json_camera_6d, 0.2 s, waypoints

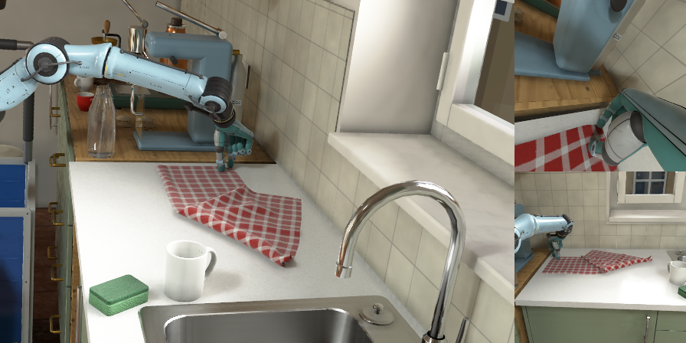R -89 -21 2073, -11 94 34, 48 -25 84, 15, tips 17 32 148, 18 78 149, 7 52 88, -11 48 78, -26 47 71. Camera 711, 11 -93 -34
{"arm": {"position": [-0.089, -0.021, 2.073], "rotation": [-0.870, -0.253, 0.423, 0.481, -0.247, 0.841], "gripper": 0.015, "thumb": [0.017, 0.032, 0.148], "index": [0.018, 0.078, 0.149], "middle": [0.007, 0.052, 0.088], "ring": [-0.011, 0.048, 0.078], "little": [-0.026, 0.047, 0.071]}}

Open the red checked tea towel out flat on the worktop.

{"arm": {"position": [-0.089, -0.021, 2.073], "rotation": [-0.870, -0.253, 0.423, 0.481, -0.246, 0.841], "gripper": 0.015, "thumb": [0.018, 0.032, 0.148], "index": [0.017, 0.079, 0.150], "middle": [0.007, 0.052, 0.088], "ring": [-0.012, 0.048, 0.079], "little": [-0.025, 0.047, 0.071]}}
